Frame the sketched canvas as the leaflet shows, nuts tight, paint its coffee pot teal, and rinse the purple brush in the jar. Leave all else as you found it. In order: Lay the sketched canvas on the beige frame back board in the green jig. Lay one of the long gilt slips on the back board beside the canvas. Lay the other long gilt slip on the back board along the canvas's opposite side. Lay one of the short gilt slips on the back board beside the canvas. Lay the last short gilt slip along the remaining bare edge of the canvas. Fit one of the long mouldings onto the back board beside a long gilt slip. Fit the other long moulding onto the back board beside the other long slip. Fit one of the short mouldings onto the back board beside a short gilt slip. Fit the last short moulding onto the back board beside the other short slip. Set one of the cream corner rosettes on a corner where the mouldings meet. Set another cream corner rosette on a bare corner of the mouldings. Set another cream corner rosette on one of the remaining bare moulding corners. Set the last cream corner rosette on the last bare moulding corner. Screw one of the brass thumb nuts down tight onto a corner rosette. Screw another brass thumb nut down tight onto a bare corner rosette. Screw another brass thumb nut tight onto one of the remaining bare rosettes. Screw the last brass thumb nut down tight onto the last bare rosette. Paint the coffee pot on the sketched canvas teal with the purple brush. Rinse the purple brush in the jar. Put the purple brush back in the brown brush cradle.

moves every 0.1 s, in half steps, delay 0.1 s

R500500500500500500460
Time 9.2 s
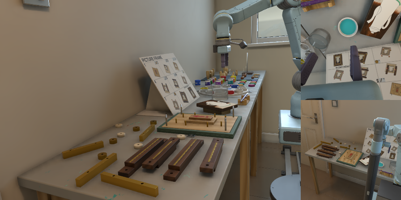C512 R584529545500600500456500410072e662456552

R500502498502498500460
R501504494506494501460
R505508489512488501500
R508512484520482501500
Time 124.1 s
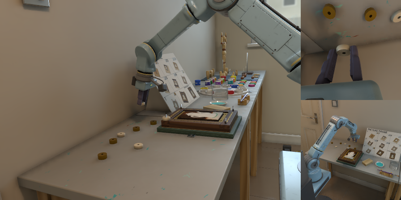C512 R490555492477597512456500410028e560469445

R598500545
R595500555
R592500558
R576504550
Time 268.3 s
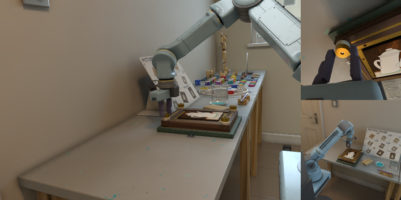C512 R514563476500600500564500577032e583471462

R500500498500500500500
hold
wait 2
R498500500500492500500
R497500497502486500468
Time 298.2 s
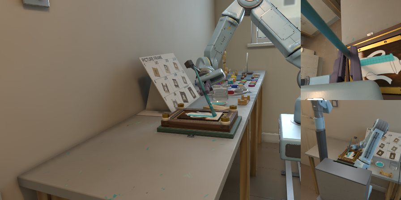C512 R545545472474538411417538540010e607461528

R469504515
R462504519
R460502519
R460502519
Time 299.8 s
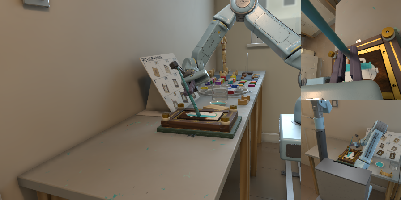C512 R531545476475538411417539540010e600466529

R469502515
R479502511
R485494509
R493488504
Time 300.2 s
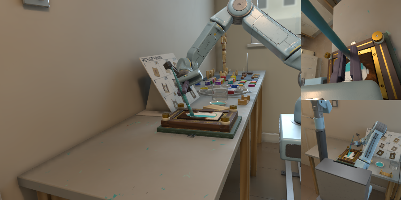C512 R526545479475538411417538540010e597469530

R498488500
hold
hold
hold
R500486500
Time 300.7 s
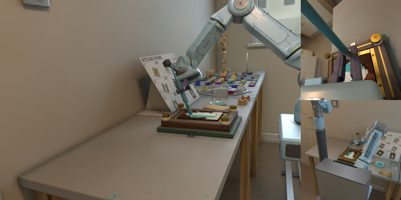C512 R525543479474539411417537541009e598468529

R501470502
R511460513501500502500
R521462530503500503500
R540474553507500506500
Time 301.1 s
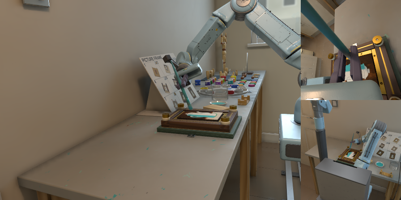C512 R526538481474539412416537541009e601464527

R554490573510498509500e557478521
R561496584512498509500e558482525
R561498586512498509500
R561500584512498509500
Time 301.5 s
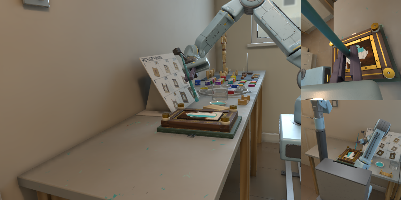C512 R537534495472543414414529543009e613459531

R559500583511498507500
R559500583511498507500
R561500584512498509500
R561498584512498509500
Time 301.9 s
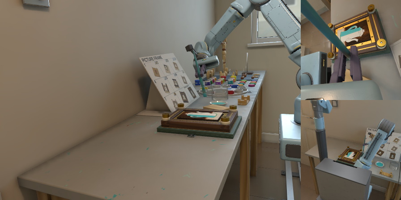C512 R550534513470549418412520544009e624456534

R561498586512498509500
R559498585512498509500
R559498583512500509500e545500520
R560500581512500509500e544502521
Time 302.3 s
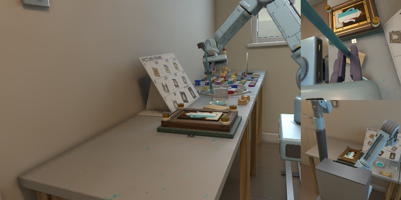C512 R564533532467554422411509544009e633455536

R555506576511498507500e536508521
R540524555507498504500
R523542533503500503500
R509544515
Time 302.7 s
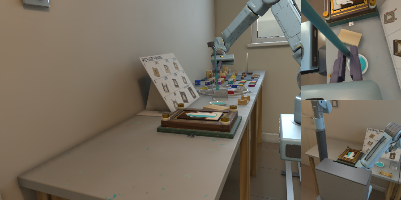C512 R575535547465558426410501544009e641456541

R501532502502500500500
R500518500
hold
R500500500
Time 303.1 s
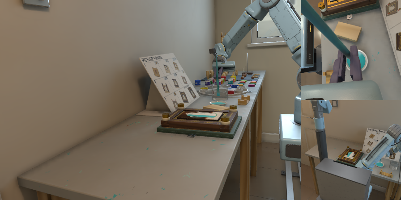C512 R576542549464558427410500544009e640459545

hold
hold
hold
R500508500498500501500
R500518500496500501500
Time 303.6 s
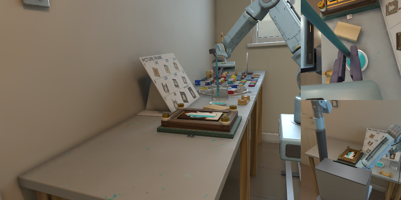C512 R576542549464558427410500544009e640459545

R501530502493500502500
R501536504491500504500
R501534504
R501526502496500501500
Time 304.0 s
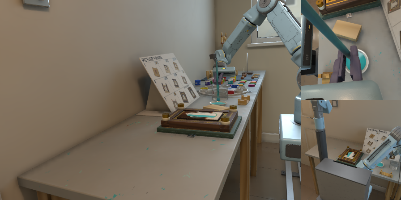C512 R577549550463553424410500544009e640464551

R500516498
R500510500
hold
hold
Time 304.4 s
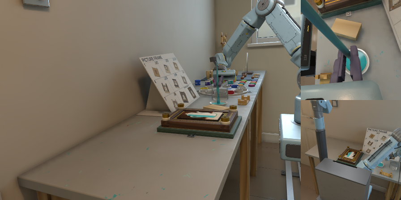C512 R577552550463552423410501544009e639466553

R500498500
R500484500
R500460500
R500444498
R499438496
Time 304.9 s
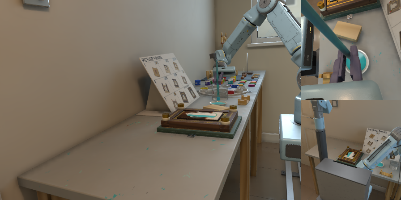C512 R577546550463552423410501544009e640464551

R498436491
R495450472502500500500
R490466448
R484484424502500499500e498468452
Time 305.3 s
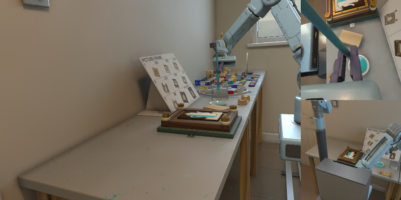C512 R576534545463553424410500544009e642457542

R482496409505500497500
R482500401505500497500
R483502403505500497500
R481502402
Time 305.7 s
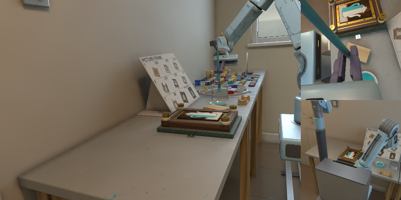C512 R572533525464556425410500544009e640450531

R482500401504500499500
R483500403505500497500
R482500401505500497500
R481502402505500497500
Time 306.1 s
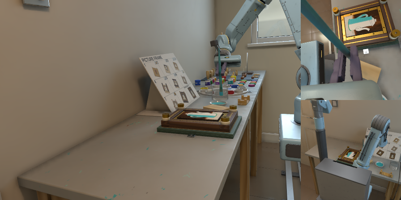C512 R568533504465559427410500544009e637445518

R484500401
R483500403504500499500
R483500405505500497500
R482502407e492496475
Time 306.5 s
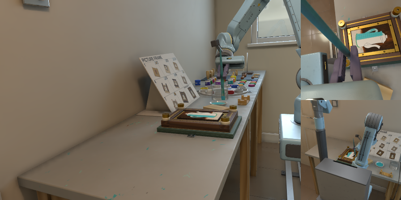C512 R564533482466562430410500544009e635442507

R486502418502500499500
R487504437
R492504459
R496502483
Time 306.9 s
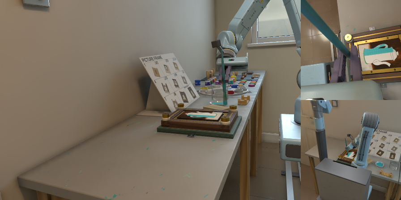C512 R560534466466564431410500544009e633441502

R500500494
hold
hold
R497500505496500499500
R492504515491500496500
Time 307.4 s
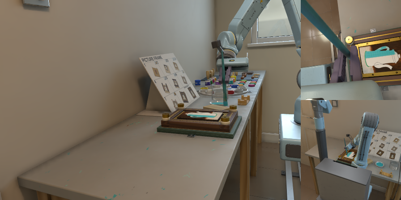C512 R560534464466564431410500544009e632441502

R484508529482502491500
R478510540472504487500
R470512552465504483500
R464516559460506480500
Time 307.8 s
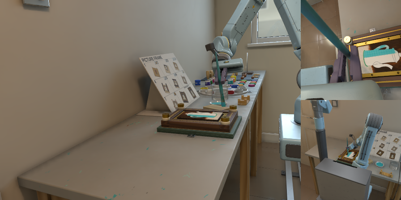C512 R557536470469556423411512545009e626445511

R467522558461506482500
R474524545469504486500
R487524526484502492500
R496524509
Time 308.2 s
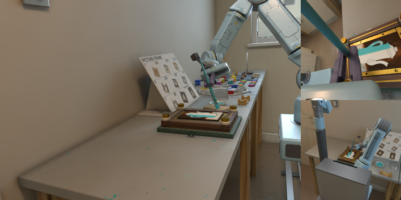C512 R551540481472537411416535541009e616458531

R500520498500500500500
R498518500e492514516
R491512504
R483504508
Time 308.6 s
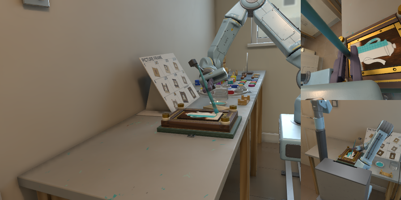C512 R550545482472535411417537540010e613462536

R469502515
R458502520
R453502523
R453502523
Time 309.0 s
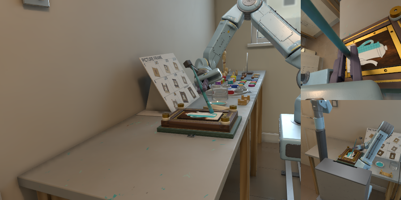C512 R544545485473535410417538540010e610465537

R453502523
R453502523
R453502521
R455502522
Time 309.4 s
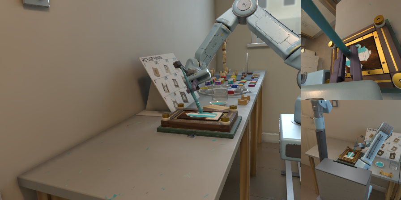C512 R535545490473535410417539540010e605469538

R463502517
R474500512
R484494506
R499488504
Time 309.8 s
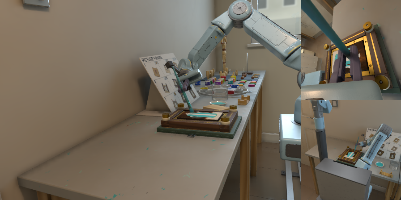C512 R527545493473535410417539540010e601472539

R534490503
R563498504
R549504502
R518510501
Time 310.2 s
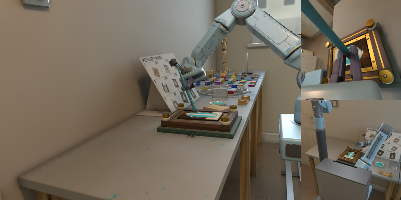C512 R534544494472535411417537541009e606468539

R495510503
R490504506e496512509
R486502507
R486500507
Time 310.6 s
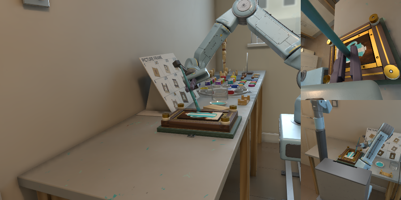C512 R535545495473535410417538540010e607469540

R489494503
R498490500
R522490485
R545496470
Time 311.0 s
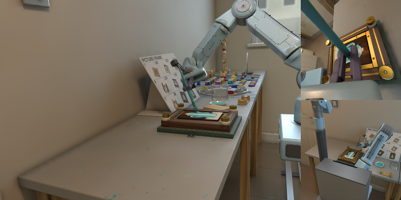C512 R533544495473536411417537541009e606469540

R555500462
R552502464
R532506479
R510512494
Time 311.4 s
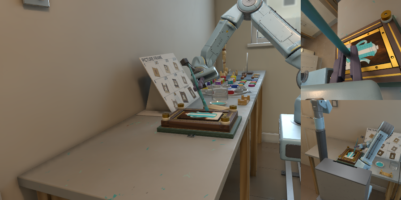C512 R544543488472535411417537541009e612464537

R493512504
R483504508
R472504514
R467502516
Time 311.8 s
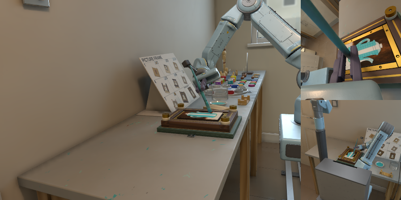C512 R544545488473535410417538540010e610465538

R465502518
R463502517
R467502514
R476502513
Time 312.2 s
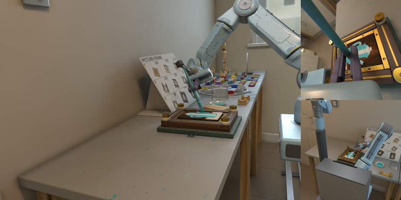C512 R537545491473535410417538540010e607468539

R486494507
R498488500
R529490474e518482494
R558496451
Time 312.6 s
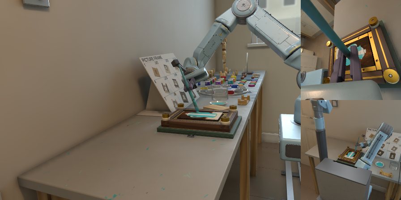C512 R534544493473536411416537540010e606468538

R571500440
R566502442
R539508467
R513512489
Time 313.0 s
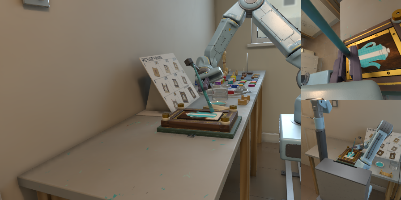C512 R548543481472535411417537541009e612462535

R493510504
R483504508
R469504515
R458502520
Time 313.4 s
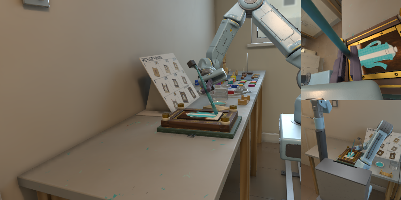C512 R548545480473535410417538540010e611463535

R450502525
R450502525
R450502525
R453502523
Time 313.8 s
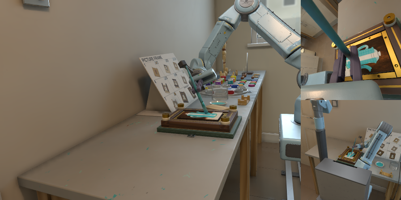C512 R539545485473535410417538540010e607466536

R463504517
R474502512
R485494509
R492488506
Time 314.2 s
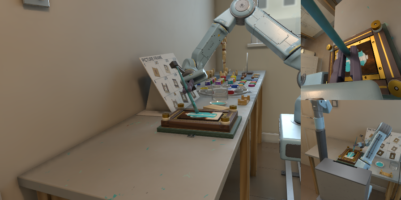C512 R531545488473535410417538540010e603469537

R498488501e505498503
hold
hold
hold
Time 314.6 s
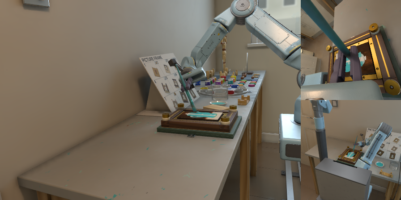C512 R531543489472535411416537541009e604469537

R500486500
R501470502
R511460513502500500500
R521460530505500503500
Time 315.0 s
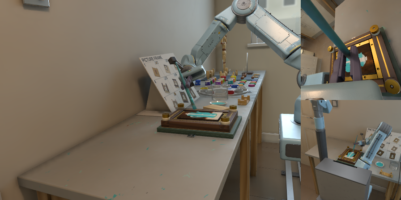C512 R531540489472536411417537541009e605467536

R540474553509498506500
R554490571512498509500
R562498582512498511500
R564498582514498510500
